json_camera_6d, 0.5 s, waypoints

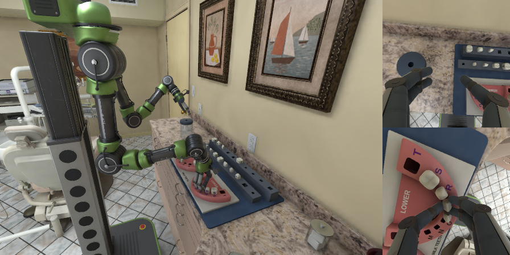R 54 275 839, -4 96 28, -67 18 -72, 6, tips 0 -12 144, 12 12 146, -12 10 144. L -28 -117 1271, 45 74 50, 36 36 -86, 52, tips 0 35 145, 12 -34 147, -12 -34 147. Base. Camera 634, 1 -93 -37
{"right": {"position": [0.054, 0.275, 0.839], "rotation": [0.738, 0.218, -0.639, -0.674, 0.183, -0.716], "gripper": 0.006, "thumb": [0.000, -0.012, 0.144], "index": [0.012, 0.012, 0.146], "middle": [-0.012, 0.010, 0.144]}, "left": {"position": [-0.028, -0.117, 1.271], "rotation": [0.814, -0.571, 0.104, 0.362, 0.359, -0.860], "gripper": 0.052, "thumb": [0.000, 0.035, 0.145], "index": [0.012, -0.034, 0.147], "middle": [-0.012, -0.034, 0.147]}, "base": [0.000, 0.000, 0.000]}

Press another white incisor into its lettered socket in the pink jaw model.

{"right": {"position": [0.052, 0.291, 0.846], "rotation": [0.732, 0.224, -0.643, -0.680, 0.177, -0.712], "gripper": 0.000, "thumb": [0.000, 0.010, 0.132], "index": [0.012, -0.009, 0.137], "middle": [-0.012, -0.009, 0.137]}, "left": {"position": [-0.028, -0.117, 1.271], "rotation": [0.815, -0.570, 0.104, 0.362, 0.359, -0.860], "gripper": 0.052, "thumb": [0.000, 0.036, 0.145], "index": [0.012, -0.034, 0.146], "middle": [-0.012, -0.034, 0.146]}, "base": [0.000, 0.000, 0.000]}
